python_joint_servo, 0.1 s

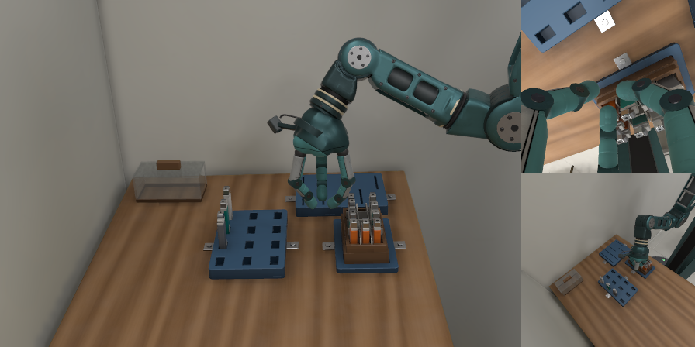R joints -34 7 110 27 -85 145, 363 258 111, -3 3 -100, -26 -97 -2, 21, tips 0 -19 152, 16 9 152, -16 9 152. Torso joints 732. Base. Camera -398 1017 686, 69 -57 -44, -66 -75 -6
arm.servo_j([-0.590, 0.126, 1.920, 0.476, -1.488, 2.532])
arm.gripper.move(0.021)
arm.move_thumb(0.000, -0.019, 0.152)
arm.move_index(0.016, 0.009, 0.152)
arm.move_middle(-0.016, 0.009, 0.152)
torso.move(0.732)
base.move(0.000, 0.000, 0.000)

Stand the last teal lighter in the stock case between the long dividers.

arm.servo_j([-0.587, 0.271, 1.724, 0.472, -1.440, 2.498])
